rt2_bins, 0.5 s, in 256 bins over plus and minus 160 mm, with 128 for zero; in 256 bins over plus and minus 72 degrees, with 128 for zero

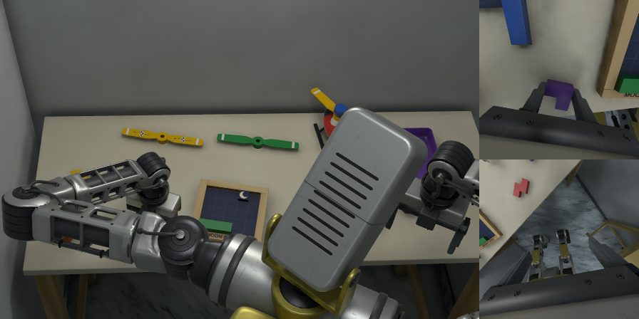R 313 -137 299, 0 0 -100, 0 -100 0, 110. L 250 409 30, 0 0 -100, 12 -99 0, 50. Base. Camera -560 -125 1448, 59 25 -77, 44 -90 5

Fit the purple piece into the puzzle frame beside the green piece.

0 128 128 128 128 128 128 0 136 117 166 128 128 180 167 128 128 128
